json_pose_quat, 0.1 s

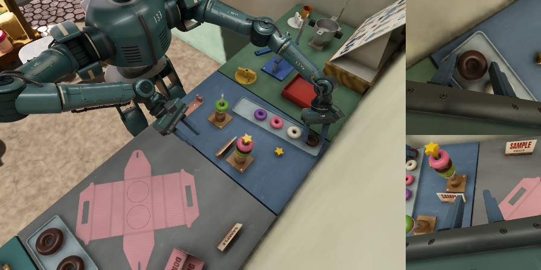R 477 -71 998, 71 31 -64, 40 -92 0, 34. L 703 337 852, 42 -29 -86, -58 -82 0, 57. Base. Camera 778 -269 1627, -40 31 -86, 62 78 0
{"right": {"position": [0.477, -0.071, 0.998], "rotation": [0.087, -0.886, -0.183, -0.417], "gripper": 0.034}, "left": {"position": [0.703, 0.337, 0.852], "rotation": [0.078, 0.919, -0.294, 0.253], "gripper": 0.057}, "base": [0.000, 0.000, 0.000]}

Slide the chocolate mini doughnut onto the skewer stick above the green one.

{"right": {"position": [0.476, -0.071, 0.998]}, "left": {"position": [0.703, 0.337, 0.840], "rotation": [0.078, 0.919, -0.293, 0.253]}}
